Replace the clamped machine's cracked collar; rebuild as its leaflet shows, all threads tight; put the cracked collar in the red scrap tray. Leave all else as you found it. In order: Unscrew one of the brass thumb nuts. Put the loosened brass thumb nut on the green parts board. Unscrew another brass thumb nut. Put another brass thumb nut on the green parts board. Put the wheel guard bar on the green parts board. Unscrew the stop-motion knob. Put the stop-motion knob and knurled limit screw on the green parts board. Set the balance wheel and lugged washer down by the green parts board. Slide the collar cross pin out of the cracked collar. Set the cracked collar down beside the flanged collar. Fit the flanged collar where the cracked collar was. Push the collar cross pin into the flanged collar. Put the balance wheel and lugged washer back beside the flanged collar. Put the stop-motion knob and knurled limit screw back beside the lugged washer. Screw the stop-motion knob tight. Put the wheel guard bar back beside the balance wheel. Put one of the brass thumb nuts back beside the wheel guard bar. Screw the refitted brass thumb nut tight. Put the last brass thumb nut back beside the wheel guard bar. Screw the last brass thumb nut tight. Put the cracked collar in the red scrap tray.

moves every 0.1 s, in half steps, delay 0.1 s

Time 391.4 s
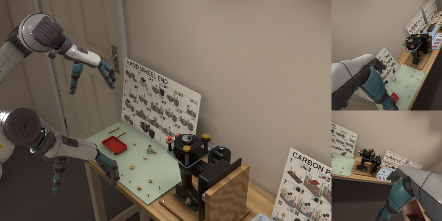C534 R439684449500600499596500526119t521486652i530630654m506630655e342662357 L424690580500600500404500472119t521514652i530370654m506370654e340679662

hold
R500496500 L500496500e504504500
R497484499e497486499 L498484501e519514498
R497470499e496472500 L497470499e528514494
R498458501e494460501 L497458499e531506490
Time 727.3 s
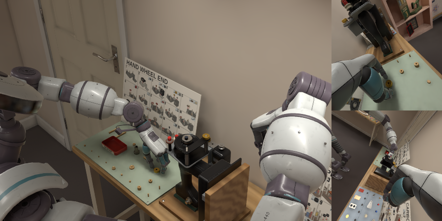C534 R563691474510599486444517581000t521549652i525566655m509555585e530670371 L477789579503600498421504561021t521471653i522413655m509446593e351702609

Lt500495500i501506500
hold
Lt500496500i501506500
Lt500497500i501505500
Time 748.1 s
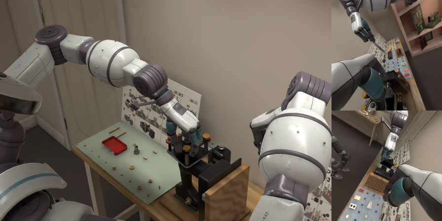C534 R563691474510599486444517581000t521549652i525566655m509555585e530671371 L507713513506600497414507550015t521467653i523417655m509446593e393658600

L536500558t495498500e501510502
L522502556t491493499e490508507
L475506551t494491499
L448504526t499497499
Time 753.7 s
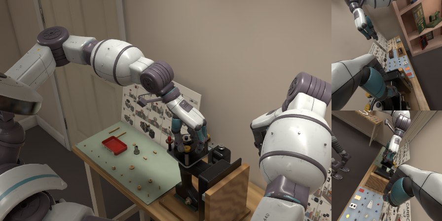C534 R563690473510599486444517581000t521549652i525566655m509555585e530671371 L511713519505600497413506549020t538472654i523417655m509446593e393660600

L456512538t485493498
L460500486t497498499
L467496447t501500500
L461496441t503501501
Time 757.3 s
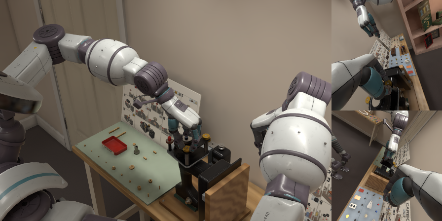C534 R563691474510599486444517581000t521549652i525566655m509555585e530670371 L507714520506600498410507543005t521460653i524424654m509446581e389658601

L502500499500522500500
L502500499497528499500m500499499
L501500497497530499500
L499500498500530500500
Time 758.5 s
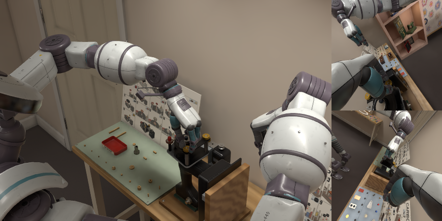C534 R563691474510599486444517581000t521549652i525566655m509555585e530670371 L508714521505600495432507573006t525460653i523423655m509444579e392668601

L499500498498510501500
L499500498498512501500
L499498498500512500500
L498498496500510500500t497473490i505528489
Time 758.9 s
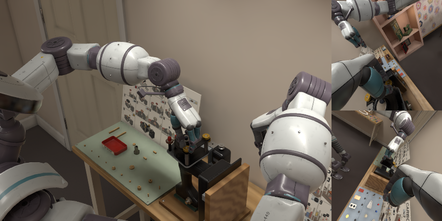C534 R563691474510599486444517581000t521549652i525566655m509555585e530670371 L508715521505600494437507577006t525460653i523423655m509444579e394670601

L498500496500510500500
L500500500500498500500
hold
Lt496473490
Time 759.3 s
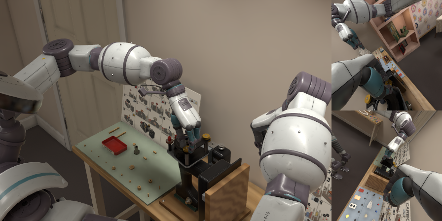C534 R563691474510599486444517581000t521549652i525566655m509555585e530670371 L508715521505600494440507579006t525460653i524423655m509444579e394671601

hold
hold
Lt497484495i503517494
Lt499497499i500503499
Lt500501500i500499500
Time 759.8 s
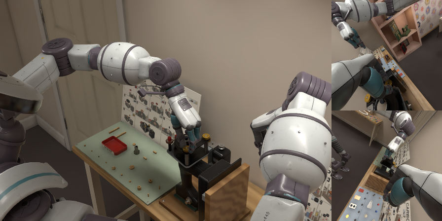C534 R563691474510599486444517581000t521549652i525566655m509555585e530670371 L508715521505600495438507578007t524461653i523423655m509444579e394671601

hold
Lt500501500
Li500500499
Lt499504500i499497500
Lt497505500i499495500m500499504
Lt497505500m500502509
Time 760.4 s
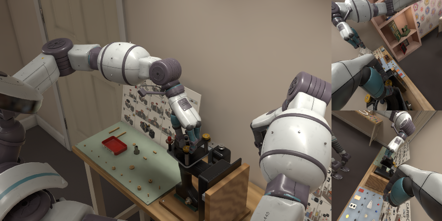C534 R563691474510599486444517581000t521549652i525566655m509555585e530670371 L508714521505600495439507579011t525464653i523420654m509444579e394671601

Lt498502500m500503507
Lm500499505
Lt499500500m500498504
Lm500499504
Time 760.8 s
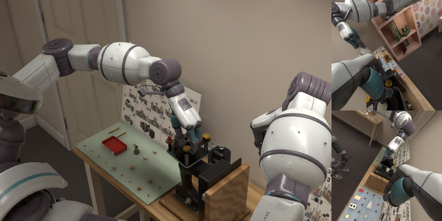C534 R563691474510599486444517581000t521549652i525566655m509555585e530670371 L508714521505600495439507579017t522468653i523416655m509446587e394671601

Lm499500503
hold
L500492500m500501502
L498476501
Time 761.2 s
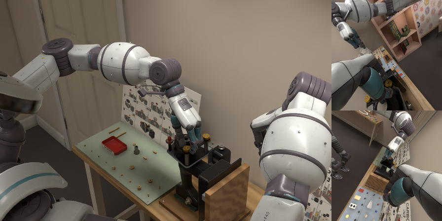C534 R563691474510599486444517581000t521549652i525566655m509555585e530670371 L508714521505600495439507579017t522468653i523416655m508445591e394671601

L499464503500496500500
L498462510501486502500e487464501
L495466518504478503500
L493472523504472503500
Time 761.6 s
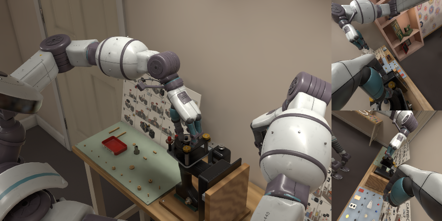C534 R563691474510599486444517581000t521549652i525566655m509555585e530670371 L507708522504600495434506575017t522468653i523416655m509446593e393667601

L493478523502468504500
L495480522502470504500
L496484520504474503500
L498486519503478501500
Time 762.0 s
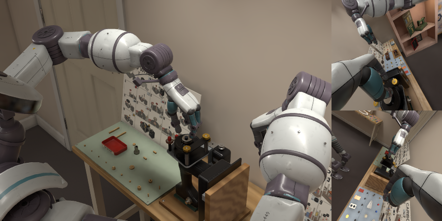C534 R563691474510599486444517581000t521549652i525566655m509555585e530670371 L506703527503600497420504559017t522468653i523416655m509446593e388659602

L496488515503480501500e482468500
L497490512501484502500
L497490508501490502500
L500496504501494502500
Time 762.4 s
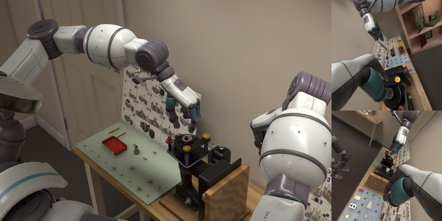C534 R563691474510599486444517581000t521549652i525566655m509555585e530670371 L505701530502600499412502548017t522468653i523416655m509446593e385653602

L501498502
hold
hold
Li500499500
Lt499508502i501490502m499499510
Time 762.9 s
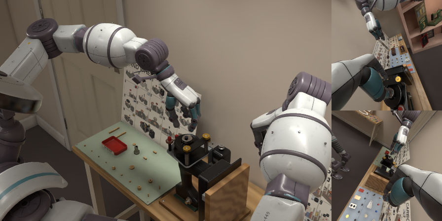C534 R563691474510599486444517581000t521549652i525566655m509555585e530670371 L505700530501600499412501547017t522468653i523416655m509446593e385652601

Lt499523503i501475503m498490534
Lt500536500i504465500m497458555
Lt501535497i508470497m500432547
Lt501524496i508480496m502445525
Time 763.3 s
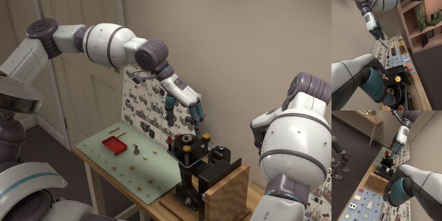C534 R563691474510599486444517581000t521549652i525566655m509555585e530670371 L505700530501600499412501547073t521497655i525385657m506421642e385652601

Li507490498m503467504
Lm502485500
hold
hold
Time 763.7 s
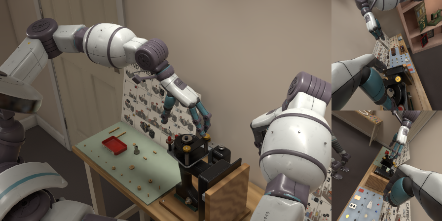C534 R563691474510599486444517581000t521549652i525566655m509555585e530670371 L505700530501600499412501547119t522514652i534371654m509372655e385652601

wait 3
L500494500
L500488500
L500482500
L500478500t500494502i500502501m500501500
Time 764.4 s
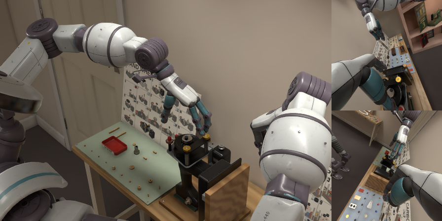C534 R563691474510599486444517581000t521549652i525566655m509555585e530670371 L505699530501600499412501547119t522514652i534372654m509370655e385652601

L500472500t500490502i500505501m500505500
L499470503t500488501i500508500m500508500
L488478521t500489500i500509500m500510500e479488503
L474490543t499491499i500509499m500510499
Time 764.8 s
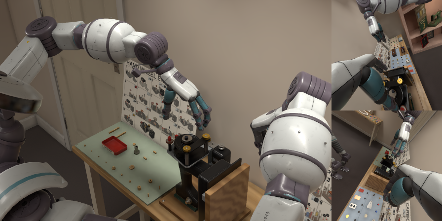C534 R563691474510599486444517581000t521549652i525566655m509555585e530670371 L505694530501600499412502547107t522504654i534378655m509375655e385650601

L456496567500496500500t499491500i500510500m500511500
L448496582t500490500i500510500m500511500e423516525
L442498593500496500500t500489500i500510500m500511500e416518524
L441498596500496500500t500490500i500511500m500511500e414518520
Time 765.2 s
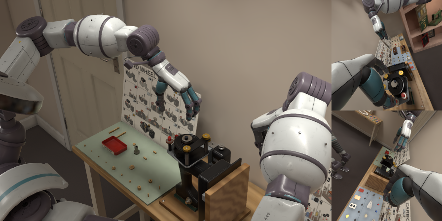C534 R563691474510599486444517581000t521549652i525566655m509555585e530670371 L498692542502600499411502545082t521492653i534391655m509389654e373651605

L441498596501494502500t500491500i500511500m500511500e415522517
L440496594t500491500i500511500m500511500e420522513
L441500596501496502500t500491500i500511500m500511500e423520510
Rt500503500 L441508596500496500500t500491500i500511500m500510500e424524507
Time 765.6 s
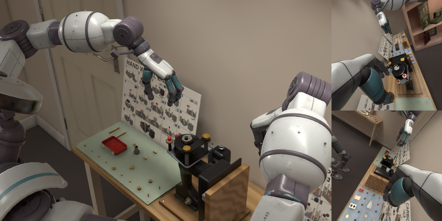C534 R563691474510599486444517581000t521549652i525566655m509555585e530670371 L485692562502600500410502543056t521480653i534405655m509403654e355656608

L444522592500494500500t500491500i500511500m500510500e427528505
Rt501503500 L446542587499494503500t500490500i500506500m500511500e431532504
L453560579t500495500i500506500m500505500e441530501
L460580570501496502500t500496500m500504500
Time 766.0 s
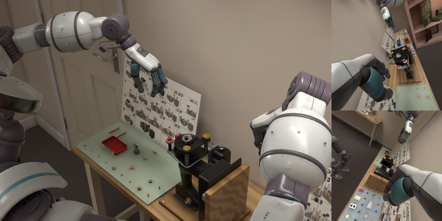C534 R563691474510599486444517581000t521550653i525566655m509555585e530670370 L473696581502600499408502539031t521469654i534418655m509416655e340662609

L471592556500496500500t500498499i500502499
L475598545500496500500t501489497i499506498m500507498
L477604540501496502500t500498500i500499500m500501500e469538499
L478604539502496499500t500494499i500503500m500503499e472532497
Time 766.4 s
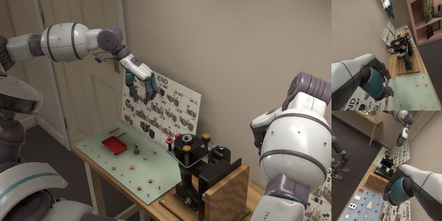C534 R563691474510599486444517581000t521550653i525566655m509555585e530670371 L466714593501600499407502537020t522463652i533422654m509422654e330671609

L480602538502496499500t499504501i501497501m500497501e477534498
L480604538t500503501e481534498
Rt501502499 L478606539500496500500m500498501e479536497
L478604539e483534497
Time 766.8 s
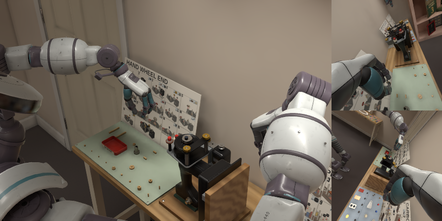C534 R563691474510599486444517581000t521550653i525566655m509555585e530670371 L462736601501600499406501535020t521462653i534422655m509421654e326678609

L479598536500496500500e488532497
L482592533e490530498
L485580529502496499500e495526498
L487572524e495522498
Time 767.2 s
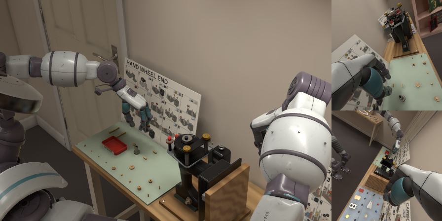C534 R563691474510599486444517581000t521550652i525566655m509555585e530670371 L457756608501600499405501532022t521463653i534421655m509421655e323684608

L491558518
L493554510
L496542506
L499532503
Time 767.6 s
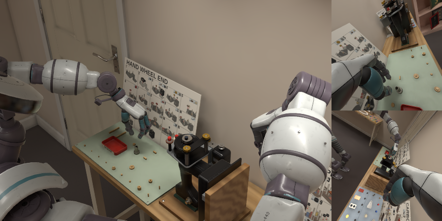C534 R563691474510599486444517581000t521550652i525566655m509555585e530670371 L455769612501600499405501531022t521463653i534421655m509421655e323689608

L500516500
hold
hold
Rt501501499
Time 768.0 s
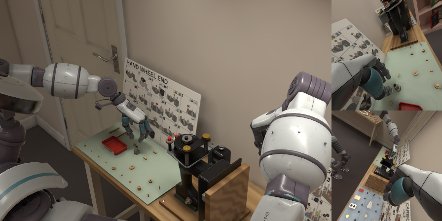C534 R563691474510599486444517581000t521550652i525566655m509555585e530670371 L455774613501600500405501531022t521463653i534421655m509421655e323691608

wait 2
Rt500502500
hold
L499502498
L497512495499498498500
L493526490497498495500
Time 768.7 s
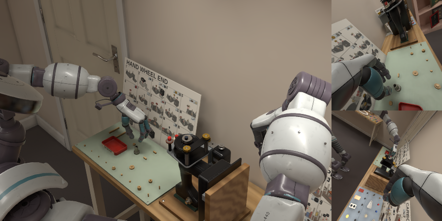C534 R563691474510599486444517581000t521549652i525566655m509555585e530670371 L455773613501600500405501531022t521463653i534421655m509421655e323691608

L490536489
L491542491498500496500
L497538495e499510498
L498534496499500498500e504506500
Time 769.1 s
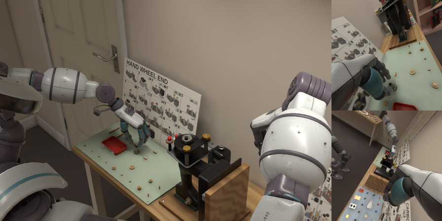C534 R563691474510599486444517581000t521549653i525566655m509555585e530670371 L454780610504600499405504531022t521463653i534421655m509421655e322694607

L502524499
L499518498
L500508500
hold
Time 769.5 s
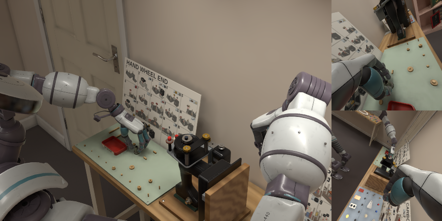C534 R563691474510599486444517581000t521549653i525566655m509555585e530670371 L454786610505600498405505531022t521463653i534421655m509421655e322695607

hold
Lt500497500i500502500m500502500
Lt500494500i500505500m500505500
Lt500494500i500505500m500506500
Lt500495500i500506500m500506500
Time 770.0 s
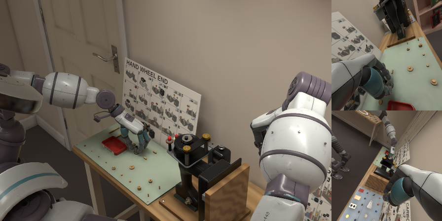C534 R563691474510599486444517581000t521549653i525566655m509555585e530670371 L454786610505600498405505531018t522461653i534423655m509423655e322695607

Lt500495500i500506500m500506500
Lt500495500i500506500m500506500
Lt500500499i499500500m500506500
Lt500496499i499503499m500502499
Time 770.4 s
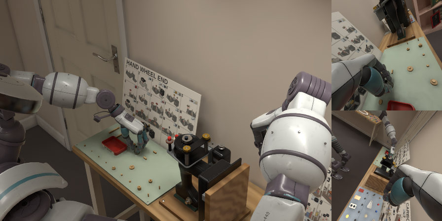C534 R563691474510599486444517581000t521549653i525566655m509555585e530670371 L454786610505600498405505531007t521456654i535428655m509430655e322695607

Lt501490497i498506498m500503498
Lt501487496m499503497
Li499507498
Lt501489497
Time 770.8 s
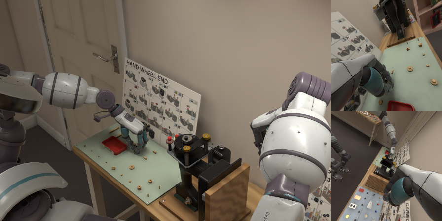C534 R563691474510599486444517581000t521549653i525566655m509555585e530670371 L453786610505600498405505531005t521456653i534429655m509432655e322695607

hold
hold
L500482500
L498462501
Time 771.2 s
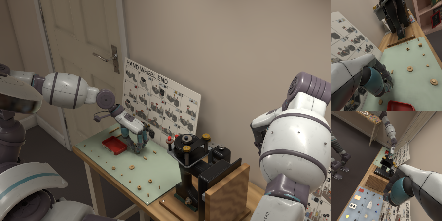C534 R563691474510599486444517581000t521549653i525566655m509555585e530670371 L453786610505600498405505531004t521455653i535429655m508432654e322695607

L493444503500504500500
L482440508500510500500i498507497
L466458518500522500500i498508497
L454480524500532500500t501488496e480494496
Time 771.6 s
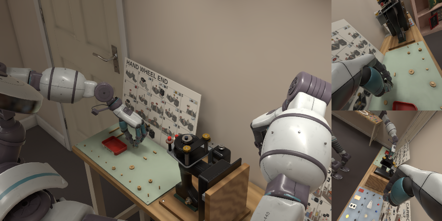C534 R563691474510599486444517581000t521549653i525566655m509555585e530670371 L452776611505600498406505534004t521455653i534429655m508432654e319692607

Rt501503499 L445498528498536501500t501487496i498509497m500504498
L446500530498536501500t501486495
L449502528498536501500
L452500525500532500500
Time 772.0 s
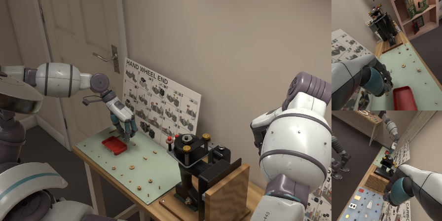C534 R563691474510599486444517581000t521549652i525566655m509555585e530670371 L441774616505600497416506555003t521454653i534429655m508432654e315692606

L457500522500528500500
Rt501502500 L461502520499524503500
L468504517499522503500
L475510514501518502500
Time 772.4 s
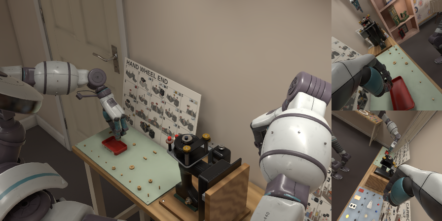C534 R563691474510599486444517581000t521549652i525566655m509555585e530670371 L432774620505600496429506571003t521454653i535429655m508432654e314694606

L484516508501512502500e508496503
L493518503t501492498i498508497m500503499e508496503
L498510501e504504500
L500504500e502506499
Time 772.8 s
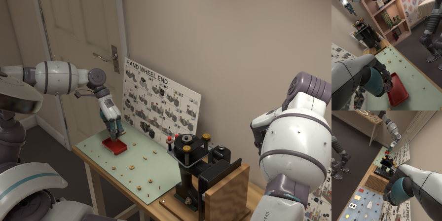C534 R563691474510599486444517581000t521549653i525566655m509555585e530670371 L429776622504600496436505577003t521454653i535429655m508432654e315694606

Lt502490497m500502499e503500501
hold
hold
hold
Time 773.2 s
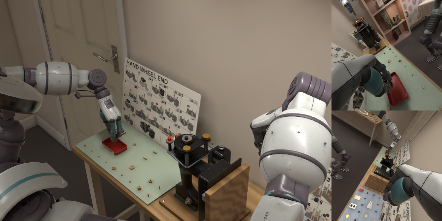C534 R563691474510599486444517581000t521549653i525566655m509555585e530670371 L428777622503600496436505577004t521455653i534429655m508432654e315694606

hold
L497506499
L497512499500502500500
L496514497
L496514497
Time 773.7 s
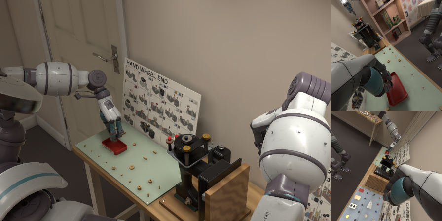C534 R563691474510599486444517581000t521549653i525566655m509555585e530670371 L428778622503600496436505577004t521455653i534429655m508432654e315694606

L497516499
L500516500
L502516499
L500514500
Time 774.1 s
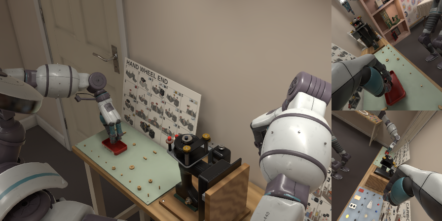C534 R563691474510599486444517581000t521549653i525566655m509555585e530670371 L428781622503600496437505577004t521455653i534429655m508432654e316696606

L500510500
hold
hold
Rt501501499
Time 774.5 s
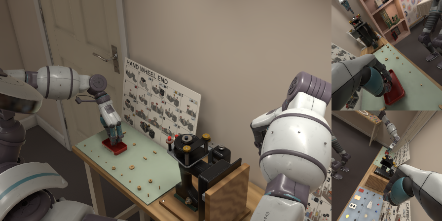C534 R563691474510599486444517581000t521549653i525566655m509555585e530670371 L428783622503600496437505577004t521455653i534429655m508432654e316697606

hold
Rt500501499 L500504500
L500506500
L500508500
Rt501502500 L500508500
L500510500
